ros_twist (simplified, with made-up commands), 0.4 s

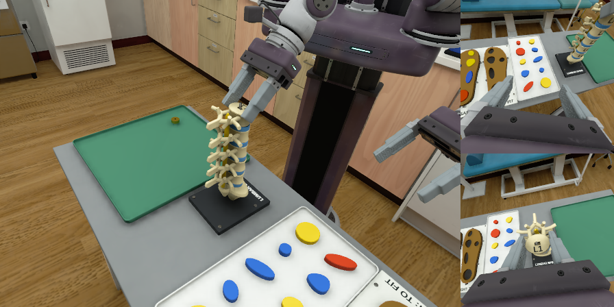R 471 -47 261, 64 -20 -74, -30 -95 0, 46. L 401 244 216, 60 -46 -65, -64 -77 -5, 94. Base. Camera 876 191 532, -66 -41 -63, -57 82 6

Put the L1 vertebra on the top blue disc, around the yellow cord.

right_twist: {linear: {x: 0.000, y: 0.000, z: 0.000}, angular: {x: 0.00, y: 0.00, z: 0.00}}
right_gripper: {position: 0.061}
left_twist: {linear: {x: 0.000, y: 0.000, z: 0.000}, angular: {x: 0.00, y: 0.00, z: 0.00}}
left_gripper: {position: 0.094}
cmd_vel: {linear: {x: 0.000, y: 0.000}, angular: {z: 0.000}}
